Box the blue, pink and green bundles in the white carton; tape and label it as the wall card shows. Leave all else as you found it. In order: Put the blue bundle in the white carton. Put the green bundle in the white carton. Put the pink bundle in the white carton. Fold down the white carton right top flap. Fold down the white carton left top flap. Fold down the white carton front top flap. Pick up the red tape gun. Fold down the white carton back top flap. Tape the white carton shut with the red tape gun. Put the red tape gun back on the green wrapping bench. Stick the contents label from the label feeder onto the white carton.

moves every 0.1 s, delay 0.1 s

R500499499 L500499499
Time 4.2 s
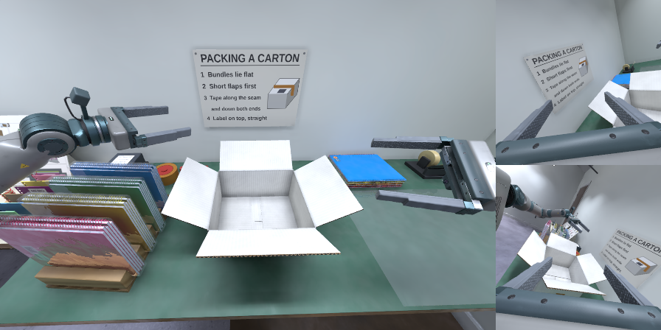C536 R570555329407516535527463589128e643614259 L447547376569516571568520429128e343571277

R500497499 L500497499
R500491499e500492501 L500491499e501493502
R500482499e500483501 L500482498e501485501
R500473498e500474501 L500472498e501476502
R500465498e501468503 L500465498e502473504
R500465498e501467503 L500465498e502472504
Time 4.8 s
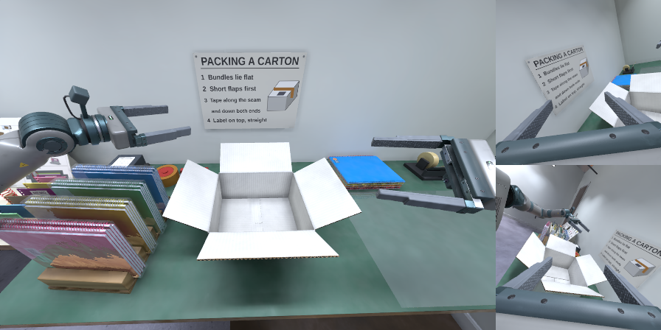C536 R570554329407516535527464589128e643613259 L446547376569516571568520429128e343571277

R500466499e501468503 L500466499e502472504
R500470499e500471501 L500470499e501473502
R500471499e499472501 L500470499e501473502
R501471499e499472500 L500471498e501473501
R500471499e499472500 L500470498e501472501
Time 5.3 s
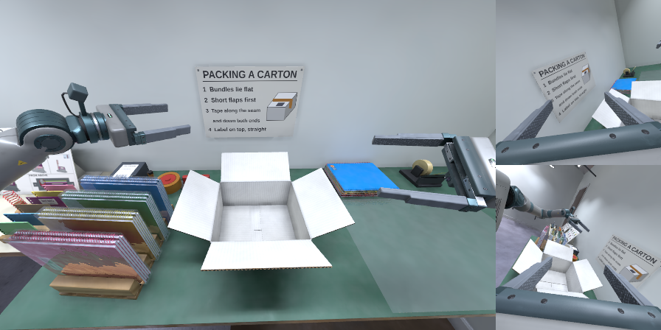C536 R570553329408516535527463589128e644612259 L447546376569516571568520429128e343571277

R500474499e498474498 L500474498e500472499
R500482499e497481497 L500481499e500478499
L500490499
hold
hold
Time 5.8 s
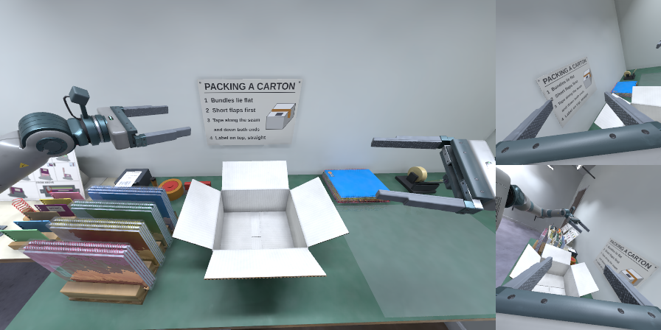C536 R570555329407516535527463589128e643614259 L446547376569516571568520429128e343572277

hold
hold
hold
B497501506
B488503521
B477505539
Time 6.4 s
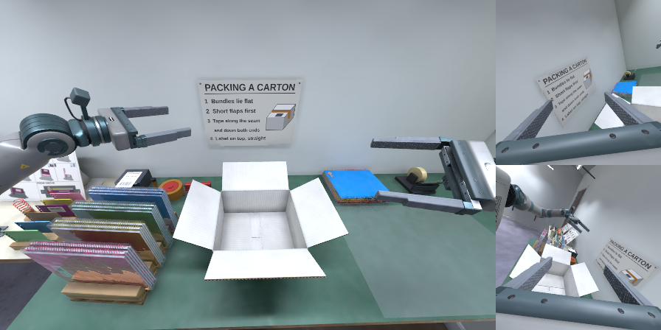C536 R570555329408516535527464589128e643614258 L446548376569516571568520429128e342572276

B470506551
B469506553
B474506544
R503501502 B484504527
hold
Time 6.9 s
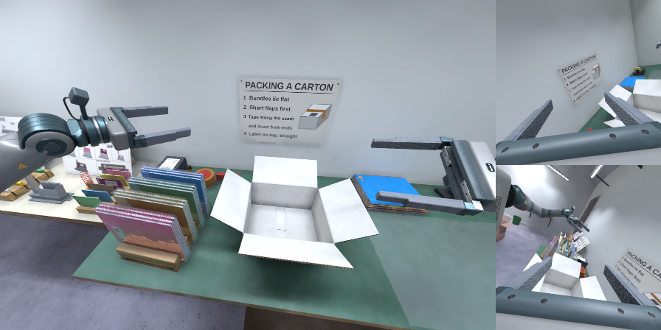C536 R570554329408516535527463589128e644614260 L447547376569515571568520429128e343571277

hold
hold
hold
hold
hold
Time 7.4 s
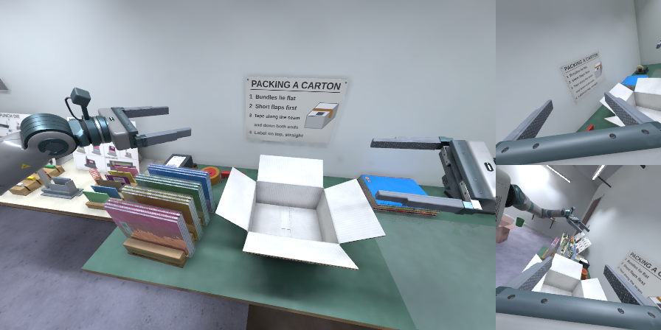C536 R570555329407516534527464589128e642614258 L446548376569516571568520429128e342572276

hold
hold
hold
hold
hold
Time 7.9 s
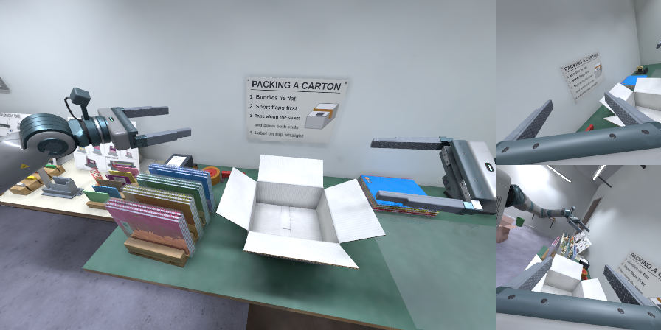C536 R570555329408516535527464589128e643614258 L446548376569516571568520429128e343572276

hold
hold
hold
R494505510496498496460 L496513502496506508460
R489511521493497491460 L491526505493512516460
R487518530489497487460 L487537507490517523460
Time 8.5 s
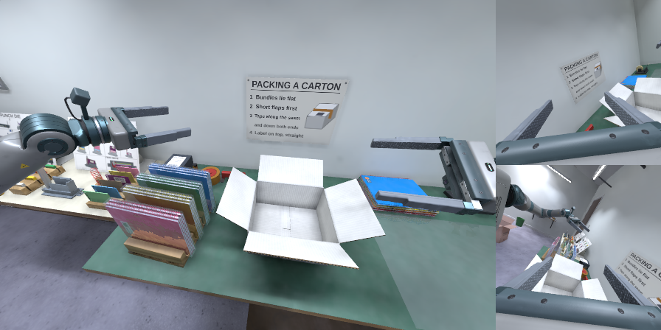C536 R570555329407517534527464589117e643614259 L446548377569517570567520429124e343571277

R489524534487498485460 L486542506488520525460
R496528534486500484460 L486543505487522526461
R503532532486502484460 L486543503487522527500
R513535530486504483463 L485542503488522527500
R521537528486507483500 L483542503488522528500
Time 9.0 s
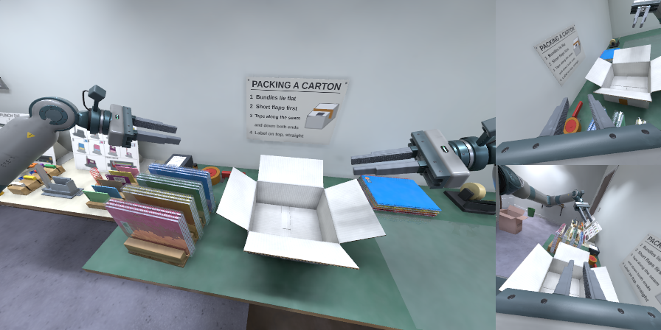C536 R566564341412538527518475595008e644603271 L441564380573549547540525412048e348573288

R530539526486509483500 L482542504487521528500
R539540523486510483500 L481542505487521528500
R549541520486512484500 L480542505487520528500
R557542516486513484500 L479541506488520528500
R566542512487515485500 L478541506488520528500e534482542
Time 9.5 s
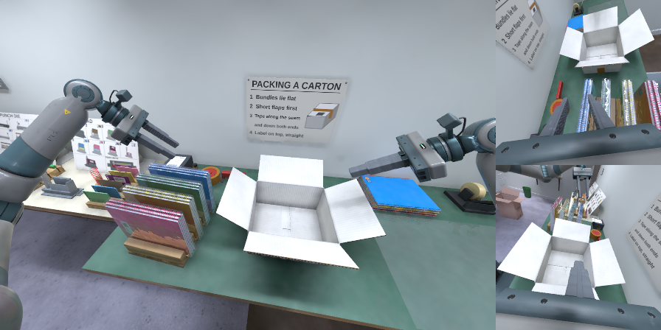C536 R577579352425561526524488596000e647594274 L434581382560578517505517402048e359573306

R572541507487516485500 L478538506488520527500e531478536
R577538501488517486500 L483527504491514521500e523479527
R575535497488516487500
R556524495492512491500 L494505500498503506500
R533513495495508494500 L497501499
